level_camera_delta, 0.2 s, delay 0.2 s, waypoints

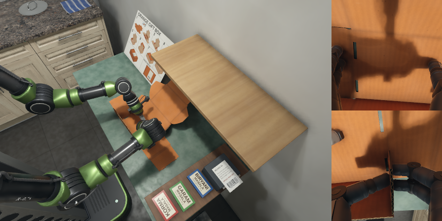R -95 892 375, -6 100 -5, 58 0 -81, 0, tips 0 -2 126, 12 13 131, -12 13 127. L -135 909 523, 6 100 7, 60 2 -80, 126, tips 0 76 145, 12 -74 146, -12 -74 147. Base. Camera 925, 1 85 53, 100 -1 0

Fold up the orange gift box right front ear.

R492490491516496479504t500496500i500504500m500504501 L497510499501501499492t500494502i500500500m500512503 B500500500
